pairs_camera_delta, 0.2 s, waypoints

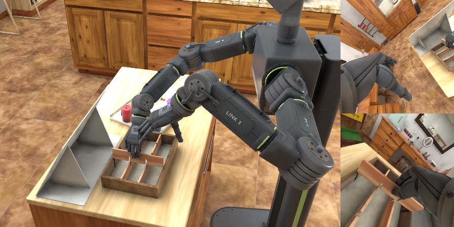R -124 158 1424, -4 88 47, -25 44 -86, 2, tips 12 32 104, 16 46 105, 4 47 106, -8 34 55, -18 33 50. L -23 65 984, -1 82 57, 100 6 -6, 81, tips 13 10 103, 18 -89 104, 3 -90 105, -11 -90 102, -24 -88 86. Base. Camera 1809, 1 -82 -57

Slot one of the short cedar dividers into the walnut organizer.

R: position x=+1 y=+3 z=+0 grip=-2 thumb thumb_x=+1 thumb_y=+10 thumb_z=-4 index index_x=+0 index_y=-7 index_z=-2 middle middle_x=+0 middle_y=-3 middle_z=-1 ring ring_x=+0 ring_y=+0 ring_z=+0 little little_x=+0 little_y=+0 little_z=-1 | L: position x=+0 y=+0 z=+0 | base forward=+0 left=+0 turn_left=+0.0
